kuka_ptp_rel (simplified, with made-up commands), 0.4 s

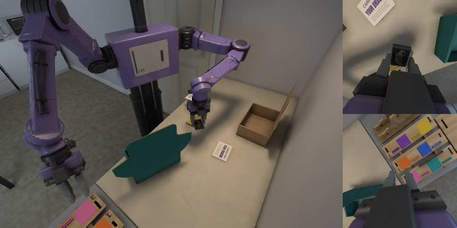R joints 148 14 -22 102 42 -25 -51, 565 -443 241, 48 0 -88, -1 -100 0, 30. L joints 82 41 84 116 -70 -100 88, 413 101 132, 0 0 -100, -32 -95 0, 48. Torso joints 809. Base. Camera 877 -267 725, -67 32 -68, 48 88 -6

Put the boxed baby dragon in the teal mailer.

R: PTP_REL {A1 -0.04, A2 0.03, A3 0.02, A4 0.00, A5 0.00, A6 0.05, A7 -0.04}
L: PTP_REL {A1 0.82, A2 -18.41, A3 -0.66, A4 -13.95, A5 1.64, A6 0.33, A7 11.88}
L: GRIP(44.3)
